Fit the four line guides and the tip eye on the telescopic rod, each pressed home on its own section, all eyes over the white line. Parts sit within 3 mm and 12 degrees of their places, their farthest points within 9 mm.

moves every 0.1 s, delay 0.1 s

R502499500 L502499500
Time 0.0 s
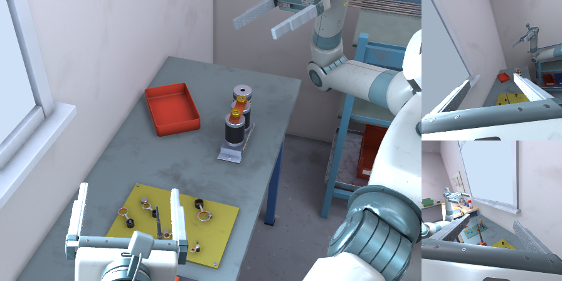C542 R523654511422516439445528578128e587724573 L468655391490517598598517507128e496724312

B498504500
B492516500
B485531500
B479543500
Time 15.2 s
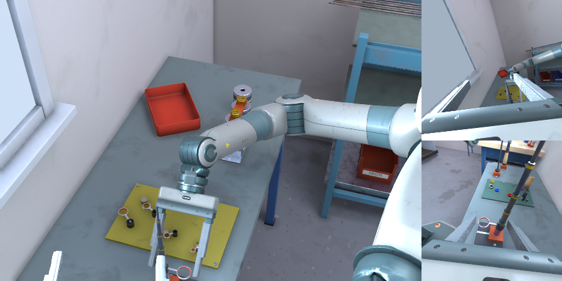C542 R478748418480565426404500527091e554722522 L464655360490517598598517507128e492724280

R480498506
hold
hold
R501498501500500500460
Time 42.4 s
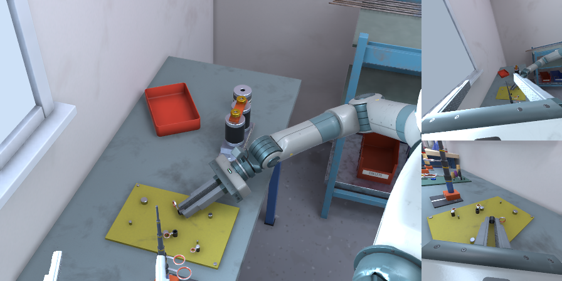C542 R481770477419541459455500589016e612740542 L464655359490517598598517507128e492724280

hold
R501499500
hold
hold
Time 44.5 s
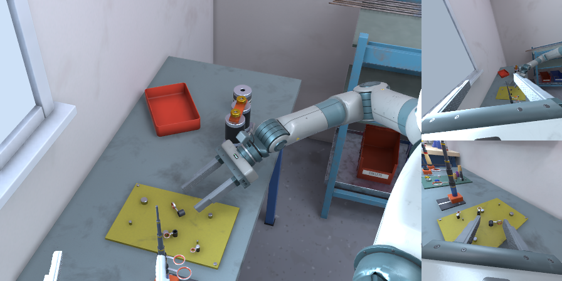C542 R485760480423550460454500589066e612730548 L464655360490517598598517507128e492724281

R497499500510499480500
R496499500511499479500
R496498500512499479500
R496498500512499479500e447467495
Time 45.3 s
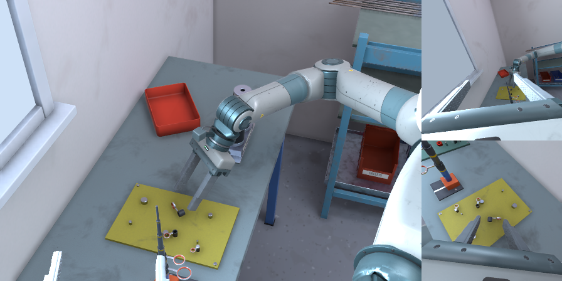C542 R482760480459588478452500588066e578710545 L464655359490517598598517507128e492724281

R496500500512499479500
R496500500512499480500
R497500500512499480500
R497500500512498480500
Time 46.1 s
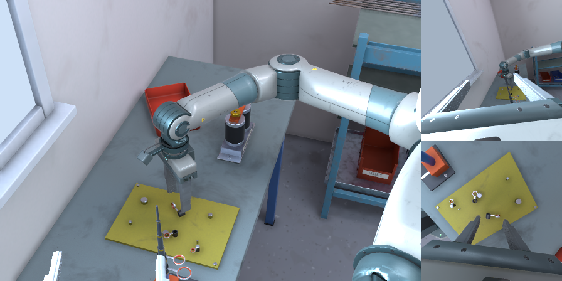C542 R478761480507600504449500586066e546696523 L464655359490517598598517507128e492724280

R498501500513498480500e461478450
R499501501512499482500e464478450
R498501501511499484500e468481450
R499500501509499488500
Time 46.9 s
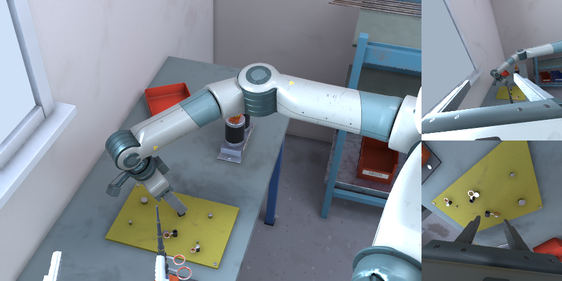C542 R477762480537590524447500585066e529686499 L464655359490517598598517507128e492724280

hold
hold
R502502500
R502505501e499499497
R504511502e497499496
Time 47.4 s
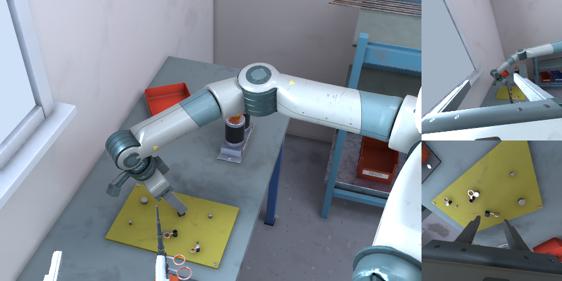C542 R477762480537590523447500585066e529686499 L464655359490517598598517507128e492724280

R504514503e500500498
R506516503
R505515503
R505512502
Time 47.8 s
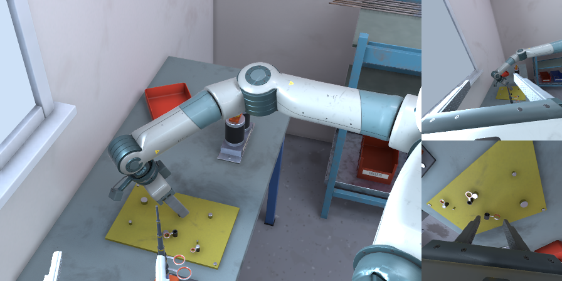C542 R478768481537590524447500585066e529687499 L464655359490517598598517507128e492724281

R503509501
hold
hold
hold
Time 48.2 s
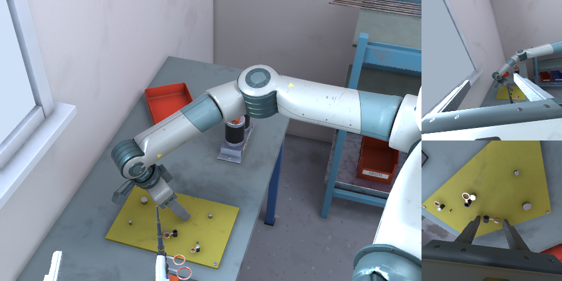C542 R479771481537590523447500585066e530688500 L464655359490517598598517507128e492724281

R502499500500499500460
R502499500500499500460
R502499500500500500460
R501499500500500500490
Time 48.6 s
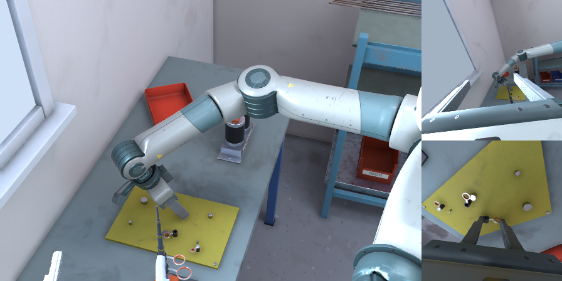C542 R479771481537590524446500584049e530688500 L464655359490517598598517507128e492724281

R501499500500500500490
R501499500500500500490
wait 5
R502495501
R502490500500500501500
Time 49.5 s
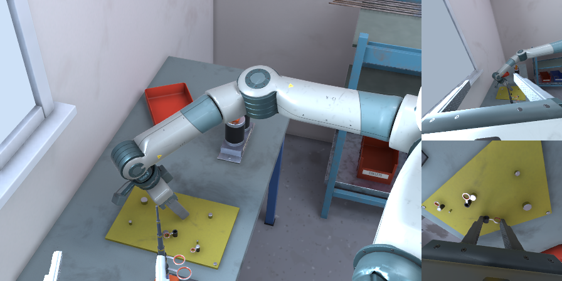C542 R479771481537590524447500585049e529688499 L464655359490517598598517507128e492724281

R501481499499500503500
R501473495497500505500
R501464492494501509500
R500458487491502513500
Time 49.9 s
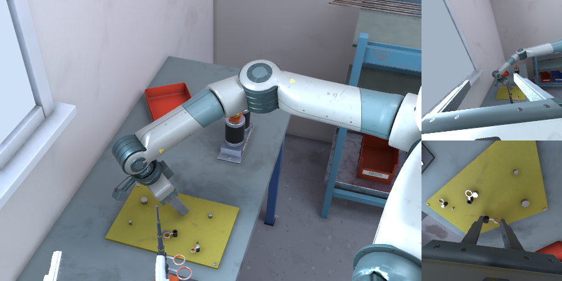C542 R479765480533592522446499584049e532682504 L464655359490517598598517507128e492724281

R500455482489502517500
R499453478488502519500
R499454475487502520500
R499455473487503520500
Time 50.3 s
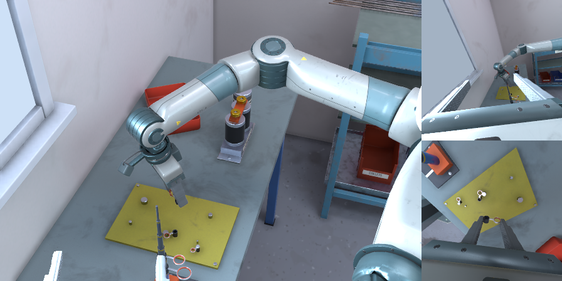C542 R478749474514598510448498586049e540673517 L464655360490517598598517507128e492724281

R499456471487503520500
R498457471487502520500
R498456471487502520500
R498455471488502520500e520489518
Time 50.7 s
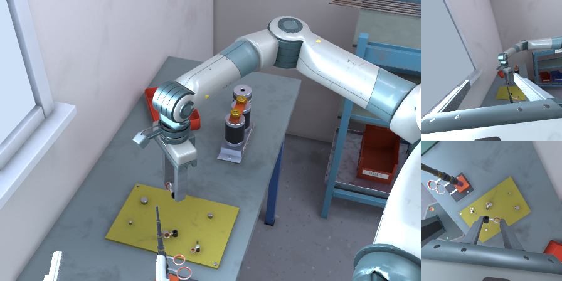C542 R477734464489599495451499587049e548668525 L464655359490517598598517507128e492724281

R498455471488502520500e519489516
R498455471488502521500
R498456471488502521500
R498457471488502521500
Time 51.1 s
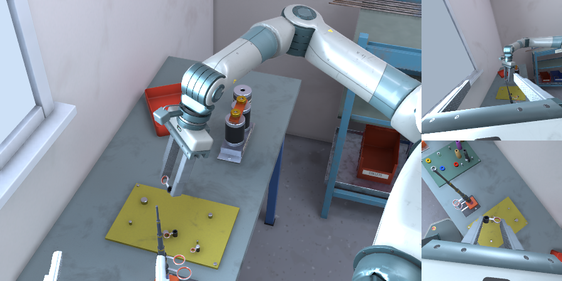C542 R476719454465592483454499589049e555664531 L464655359490517598598517507128e492724280

R498457470489502521500
R498457470489502521500
R497458470489501521500
R497461470489501522500
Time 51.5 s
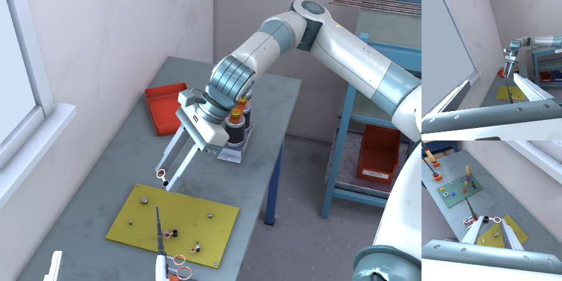C542 R475704443443577473456500590049e558664533 L464655359490517598598517507128e492724280

R495471468489502522500
R494483466490502521500
R494495468491502519500e484532491
R495502473493501516500
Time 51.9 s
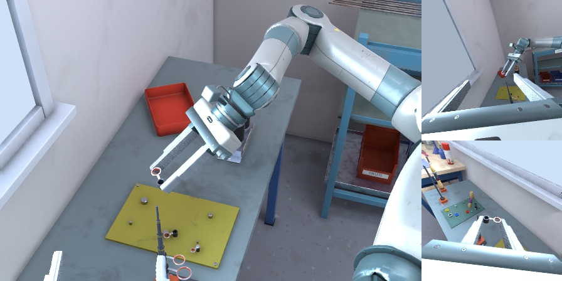C542 R472695432425557466458500591049e555671532 L464655360490517598598517507128e492724280

R497505482495501511500
R499505489497500507500
hold
hold
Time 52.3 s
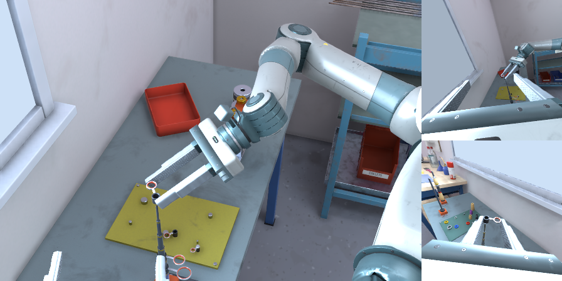C542 R471697426418544464459500591049e552680530 L464655359490517598598517507128e492724280

hold
hold
R501503500
R501509501
R501521501
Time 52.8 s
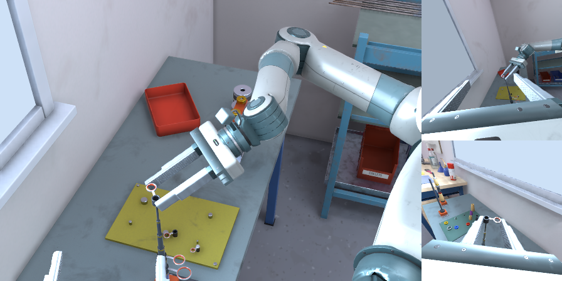C542 R471697426418544464459500591049e552680530 L464655359490517598598517507128e492724281

R502533501e501529500
R502542500e502537500
R502546500e503539499
R501543500e504537499
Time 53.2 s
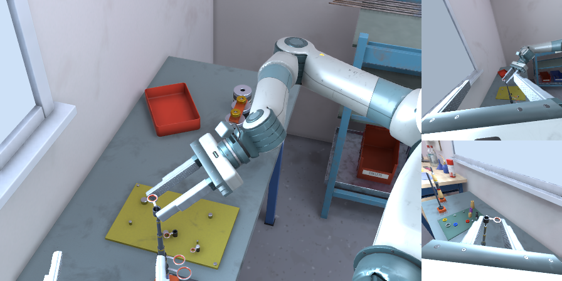C542 R471709426418544464459500591049e552692530 L464655359490517598598517507128e492724281

R502538501e505533499
R501532501e505530498
R502530501e506528499
R501528500e505524498
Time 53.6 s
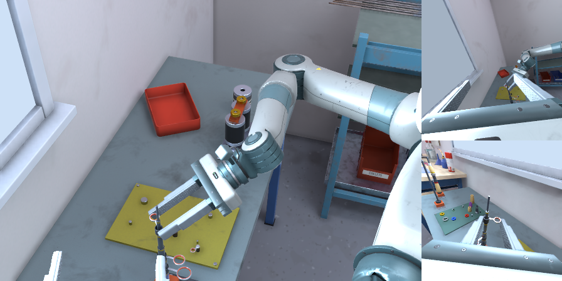C542 R471722426418544463459500591049e554703530 L464655359490517598598517507128e492724280

R501526500e505521499
R501519500e503515498
R501511500e502510499
R501504500e501504500
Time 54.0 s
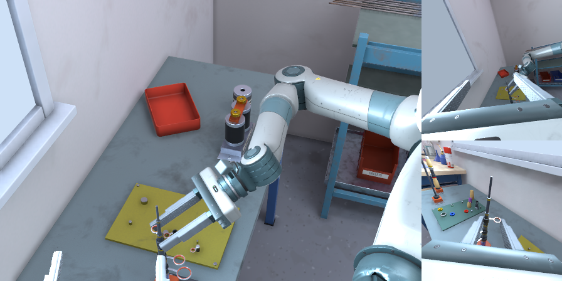C542 R471731426418544464459500591049e556709529 L464655359490517598598517507128e492724280

R501501500500500500510e500501500
hold
hold
R502498500
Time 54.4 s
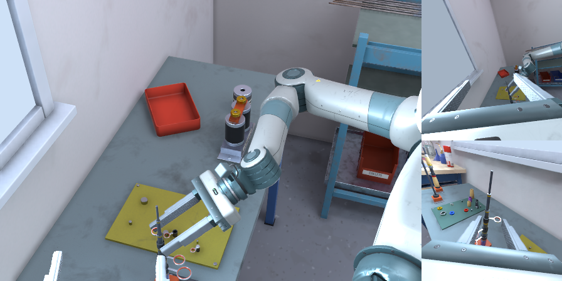C542 R471732426418544463459500591059e556710529 L464655359490517598598517507128e492724280

R501497500
R497495498
R491492496
R487489492
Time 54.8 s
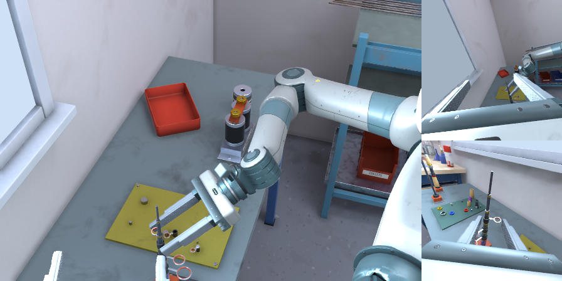C542 R470731425418544464459500591059e555709529 L464655360490517598598517507128e492724280

R488488490
R499490492
R511494497e499497500
R521497501e505500505
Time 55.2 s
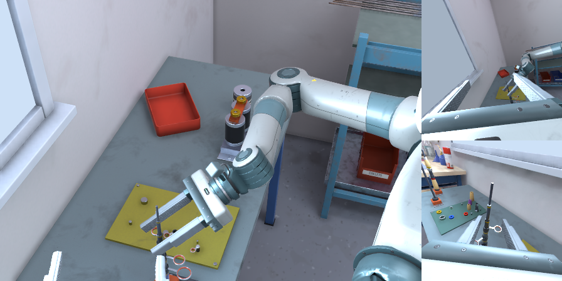C542 R466728422418544464459500591059e551707526 L464655359490517598598517507128e492724280

R525499500e506503505
R526499496e504505503
R525500492e501506500
R524500490e498506496
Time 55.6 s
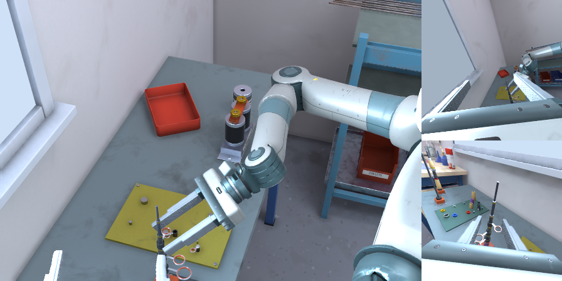C542 R475728422418544464459500591059e553708527 L464655360490517598598517507128e492724281

R522500488e495506493
R516499487e492505490
R510499487e491504490
R504499489e491503489
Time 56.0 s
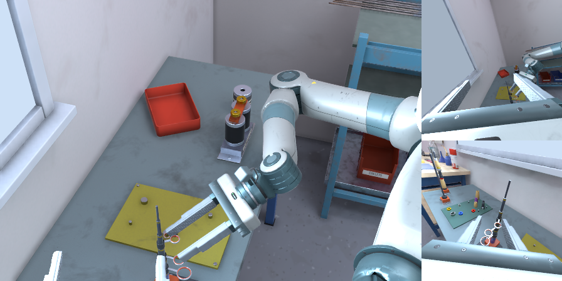C542 R481728418418544464459500591059e552709525 L464655359490517598598517507128e492724281

R501499492e493502491
Re496500495
R501498498
hold
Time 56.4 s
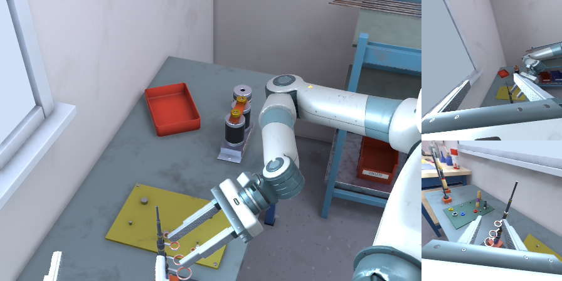C542 R481728415418544464459500591059e549710522 L464655359490517598598517507128e492724280

hold
hold
R493491518
R485485532e519481526
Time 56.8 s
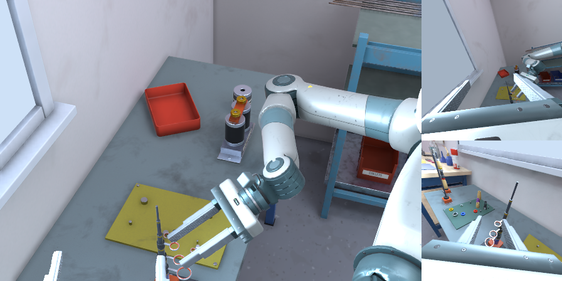C542 R481728415418544464459500591059e550709523 L464655359490517598598517507128e492724280

R476485528e513480520
R475493509e499488503
R481498496e492497493
R490500494e494500494
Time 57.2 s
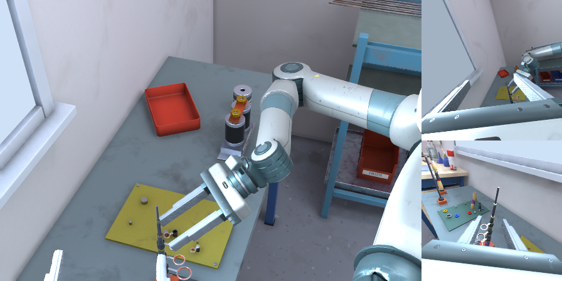C542 R473724422418544463459500591059e552704527 L464655360490517598598517507128e492724280

Re499502499
R502499501499500501460
R502499502499500500460
R501499501500500500462
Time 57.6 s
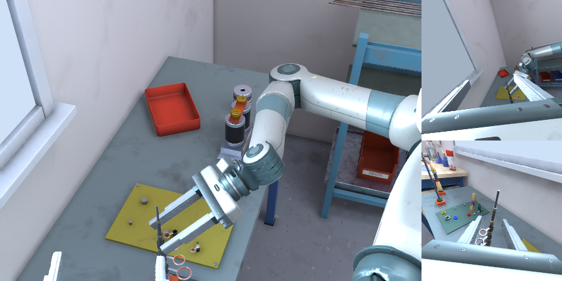C542 R472724421418544463459500591050e551705527 L464655359490517598598517507128e492724281

hold
R501500500
R501503500
R502508500
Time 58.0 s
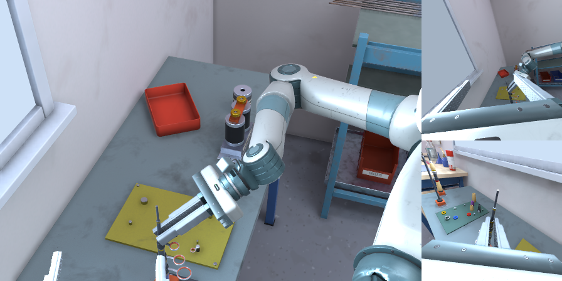C542 R472724421418544463459500591012e551705527 L464655359490517598598517507128e492724281

R501513501e502510498
R501516501e503512499
R500520502e504513499
R500523502e504513500
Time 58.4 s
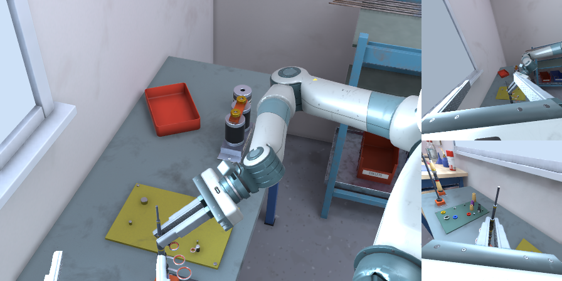C542 R471726421417542463459499591012e553708527 L465655359490517598598517507128e492724281

R500524502e502510498
Re500507498
hold
hold
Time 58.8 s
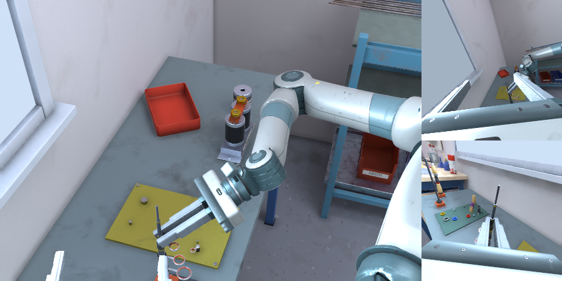C542 R471726421416538462459499591012e554711527 L465655359490517598598517507128e492725281

hold
R501510501
R502499501e490478497
R505496502e492476500
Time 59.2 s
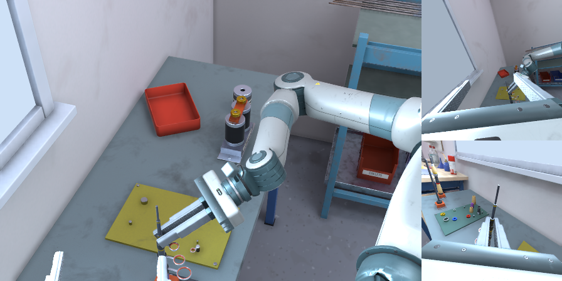C542 R472726422416539462459500591012e553709527 L464655359490517598598517507128e492724281

R510495505502501495500
R518494513503503494500
R524495521504504492517
R524501530505507487500e506469514
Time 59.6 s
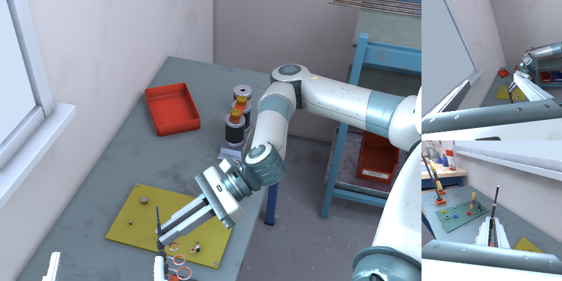C542 R475725423419546465460500592015e553703529 L464655359490517598598517507128e492724280

R522509535506508484500e506468512
R515519537507509481500e503469507
R510527536507510480500e502476506
R505533536506510479500
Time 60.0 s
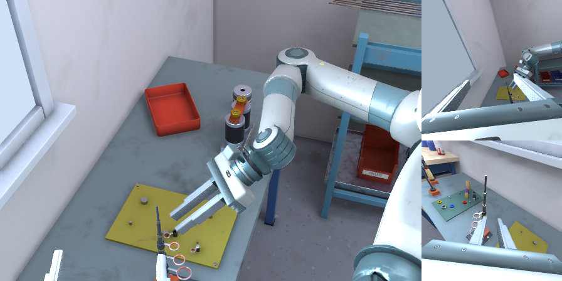C542 R481728434425560474468500595029e555695532 L464655360490517598598517507128e492724281

R502536536505510479500
R500539535505510479500
R499540534505510479500
R498540531504510479500
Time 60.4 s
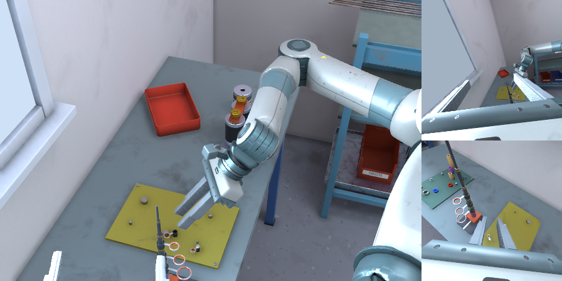C542 R482742448442581488481501598029e555691533 L464655360490517598598517507128e492724280

R498540529503510479500
R498538525502510480500e489504489
R498535520502509482500
R499527513501507487500
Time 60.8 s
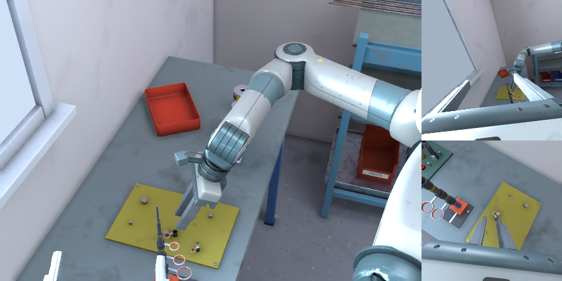C542 R480756457464593497493501600029e552692530 L464655359490517598598517507128e492724280

R500519508501505491500
R500509504
R501503502500501498500
hold
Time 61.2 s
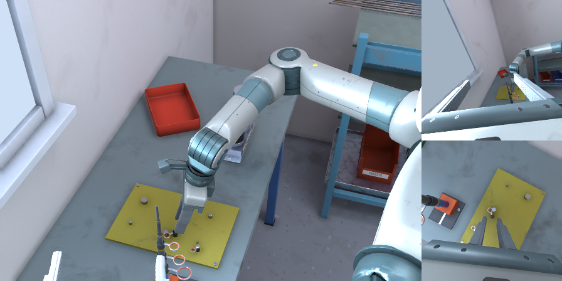C542 R480763460474597500499500600029e550694528 L464655359490517598598517507128e492724281

hold
hold
R500502500
R500505500
R499510500
